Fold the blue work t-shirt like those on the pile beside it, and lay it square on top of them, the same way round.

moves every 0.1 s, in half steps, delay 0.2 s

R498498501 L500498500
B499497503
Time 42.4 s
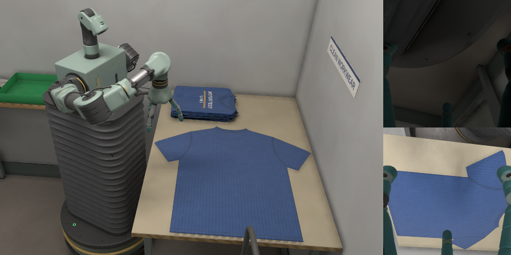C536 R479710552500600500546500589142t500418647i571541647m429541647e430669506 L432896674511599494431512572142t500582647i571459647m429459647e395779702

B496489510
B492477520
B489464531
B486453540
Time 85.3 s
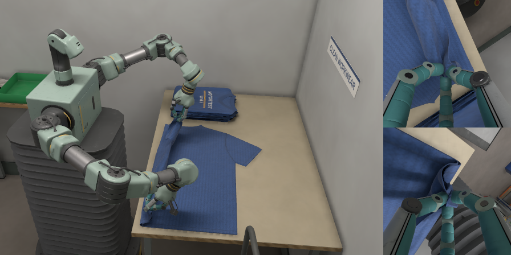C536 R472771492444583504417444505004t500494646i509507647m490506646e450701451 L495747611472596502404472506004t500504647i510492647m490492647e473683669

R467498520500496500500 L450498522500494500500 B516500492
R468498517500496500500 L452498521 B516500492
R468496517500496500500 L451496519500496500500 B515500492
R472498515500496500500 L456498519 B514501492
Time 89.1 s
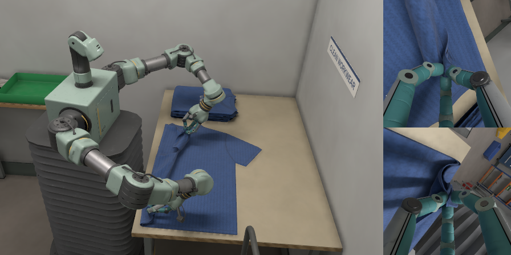C536 R475773492425566504434425504004t500494646i509507647m490507646e467706450 L507765610448585503415448505004t500504647i510492647m490492647e498693665

R504508498501500515500 L517542498501500515500
R502506499500500513500 L514538497500500513500
R502504499499500512500 L509530500501500511500
R499502498500500509500 L506522499
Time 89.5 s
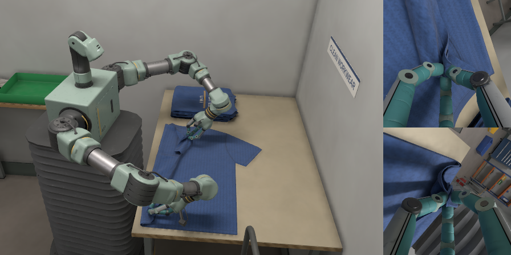C536 R476775491419559505441419503004t500494646i509507647m490507646e470707454 L510772610441580504420441505004t500504647i510492647m490492647e502699659

hold
hold
L497500499500500500500
L497498499
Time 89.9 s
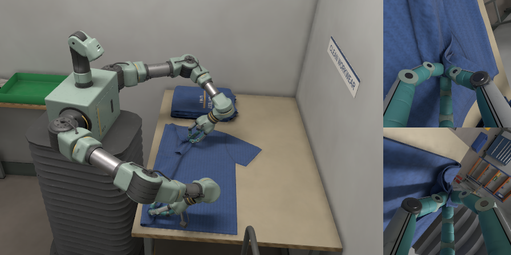C536 R476775491416555505446416503004t500494646i509507647m490507646e472708457 L511776609438578504422437505004t500504647i510492647m490492647e503702655

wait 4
L497498499
hold
hold
L495490498
R496496500 L492480498501500497500
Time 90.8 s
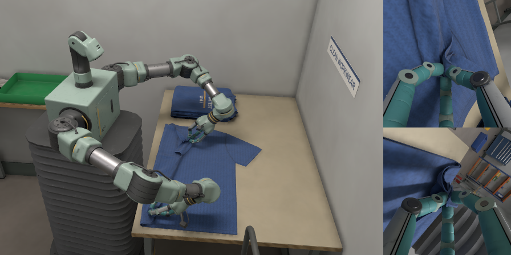C536 R476775491416555505446416503004t500494646i509507647m490507646e472708457 L511776609438578504422437505004t500504647i510492647m490492647e504702655

R494494501 L485468497500500496500
R491492500501500497500 L480456497499500494500
R489492501 L471446497500500491500
R488490499500500496500 L464438496499500489500
